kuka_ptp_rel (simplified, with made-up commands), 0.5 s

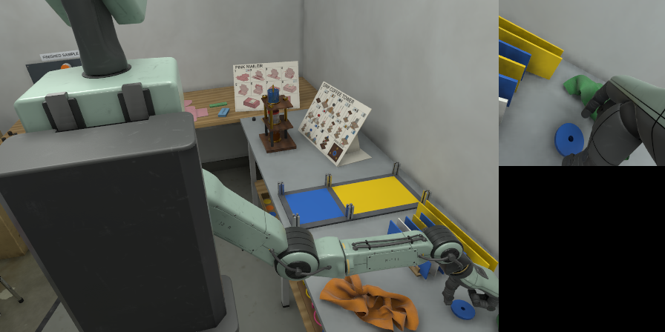R joints 99 40 56 -6 -59 10, -34 -749 49, 0 0 -100, -29 -96 0, 46, tips 19 12 149, 19 101 150, 8 52 90, -13 48 80. Torso joints 617. Base. Camera -486 -126 885, 83 -12 -54, -18 -98 -7

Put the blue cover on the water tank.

PTP_REL {A1 -0.02, A2 0.15, A3 -2.21, A4 -0.16, A5 2.05, A6 0.27}
GRIP(46.2)
